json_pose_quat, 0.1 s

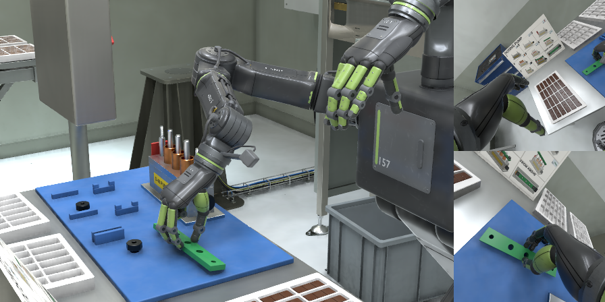R 508 -119 40, 0 0 -100, 100 0 0, 20, tips 14 30 124, 24 64 125, 7 65 124, -10 40 60, -21 40 54. L 373 210 343, 0 0 -100, -100 0 0, 96, tips 15 12 123, 21 -106 124, 4 -106 125, -13 -107 122, -28 -104 102. Base. Camera 1031 991 625, -46 -83 -32, -87 49 -1
{"right": {"position": [0.508, -0.119, 0.040], "rotation": [0.001, 0.706, 0.708, 0.001], "gripper": 0.020, "thumb": [0.014, 0.030, 0.124], "index": [0.024, 0.064, 0.125], "middle": [0.007, 0.065, 0.124], "ring": [-0.010, 0.040, 0.060], "little": [-0.021, 0.040, 0.054]}, "left": {"position": [0.373, 0.210, 0.343], "rotation": [0.001, 0.708, -0.707, 0.000], "gripper": 0.096, "thumb": [0.015, 0.012, 0.123], "index": [0.021, -0.106, 0.124], "middle": [0.004, -0.106, 0.125], "ring": [-0.013, -0.107, 0.122], "little": [-0.028, -0.104, 0.102]}, "base": [0.000, 0.000, 0.000]}

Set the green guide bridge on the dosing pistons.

{"right": {"position": [0.499, -0.141, 0.077], "rotation": [0.002, 0.708, 0.706, 0.001], "gripper": 0.005, "thumb": [0.017, 0.044, 0.120], "index": [0.023, 0.056, 0.123], "middle": [0.006, 0.058, 0.122], "ring": [-0.010, 0.040, 0.059], "little": [-0.021, 0.040, 0.053]}, "left": {"position": [0.372, 0.210, 0.343]}}
